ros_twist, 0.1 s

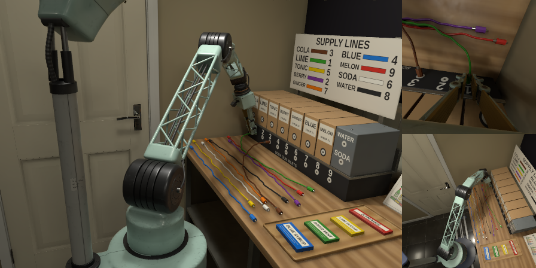R 801 -730 71, 1 -34 -94, 100 0 1, 15. Base. Camera -792 155 638, 89 -32 -32, -33 -94 2

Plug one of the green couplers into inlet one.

twist: {linear: {x: 0.000, y: -0.007, z: 0.000}, angular: {x: 0.00, y: 0.02, z: -0.01}}
gripper: {position: 0.030}
cmd_vel: {linear: {x: 0.000, y: 0.000}, angular: {z: 0.00}}
